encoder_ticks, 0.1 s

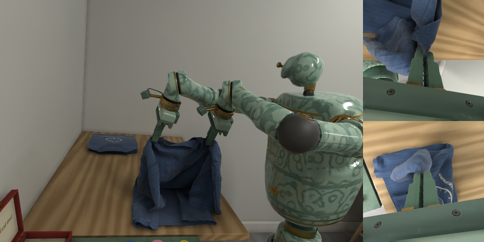R joints 104 -15 -68 30 100 -131 -94, 642 -12 1068, 23 -25 -94, -3 -97 26, 3. L joints 104 28 -79 111 120 -89 111, 450 -4 1069, 13 -43 -89, -3 -90 43, 4. Torso joints 288. Base. Camera 776 919 1319, -23 -96 -19, -97 21 11
3231,1874,1278,2386,3190,560,979,3,3234,2369,1150,3313,3412,1039,3307,4,288,0,0,2048

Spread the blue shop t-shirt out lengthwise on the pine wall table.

3244,1838,1276,2321,3166,595,937,2,3233,2382,1151,3319,3417,1036,3301,1,288,0,-5,2046
